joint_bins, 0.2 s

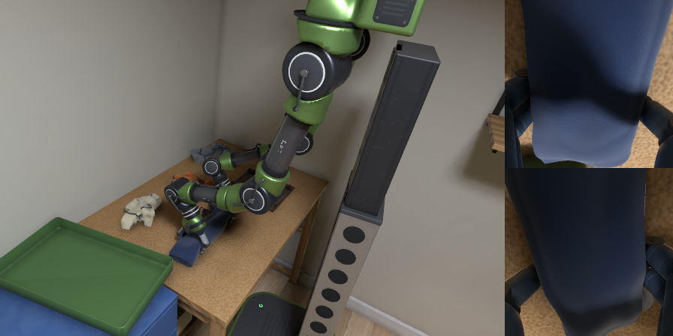R joints -25 7 63 21 -104 32, 373 -46 16, 1 0 -100, 99 -14 1, 55, tips 0 -35 145, 12 36 146, -12 38 147. L joints -10 6 65 2 -110 3, 394 159 16, 0 0 -100, -99 13 0, 53, tips 0 36 145, 12 -35 146, -12 -34 146. Torso joints 816. Base. Camera -36 956 939, 25 -81 -52, -92 -37 13

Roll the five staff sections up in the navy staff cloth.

129 129 126 128 129 127 80 128 127 128 128 129 128 128 128 128 128 129 127 128 129 128 101 128 129 128 128 127 129 128 127 128 128 128 128 128
